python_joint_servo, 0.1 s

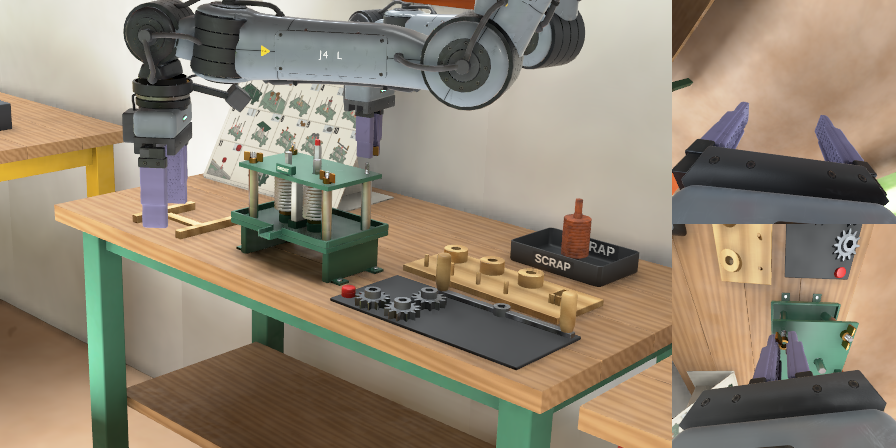R joints 0 -1 43 90 0 -90 -16, 327 -509 219, 0 0 -100, 46 89 1, 14. L joints 20 -4 -12 76 2 -96 10, 537 138 293, 0 0 -100, 0 100 0, 94. Torso joints 756. Camera 230 1414 673, 8 -95 -29, -100 -9 2
right.servo_j([-0.004, -0.011, 0.749, 1.571, -0.003, -1.563, -0.272])
right.gripper.move(0.014)
left.servo_j([0.341, -0.071, -0.210, 1.332, 0.040, -1.680, 0.182])
left.gripper.move(0.094)
torso.move(0.756)

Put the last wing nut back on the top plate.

right.servo_j([0.002, -0.005, 0.749, 1.550, -0.003, -1.546, -0.273])
right.gripper.move(0.000)
left.servo_j([0.342, -0.071, -0.210, 1.331, 0.040, -1.680, 0.182])
